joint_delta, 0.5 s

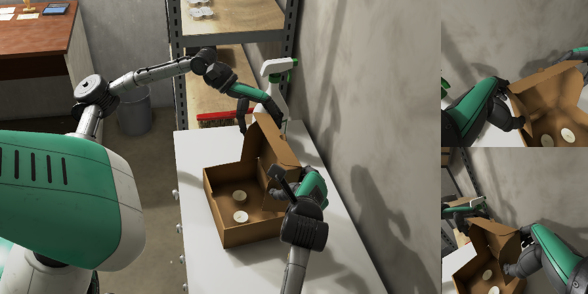R joints 108 24 -59 91 -90 53 -131, 600 123 169, -25 73 -64, 88 45 16, 52, tips 15 13 124, 21 81 125, 4 80 125, -12 81 122, -28 83 109. L joints -6 97 57 105 112 -60 28, 584 299 170, 12 -51 -86, -99 5 -16, 52, tips 15 -14 124, 21 -81 126, 4 -80 125, -12 -81 122, -28 -83 110. Torso joints 51. Camera 371 -446 795, 11 74 -66, 99 -15 0

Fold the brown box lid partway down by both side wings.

R453568484643382408531499t500500500i500499500m500500500r500500500 L517378501625405527516501t500501500i500500500m500500500r500500500l500500500
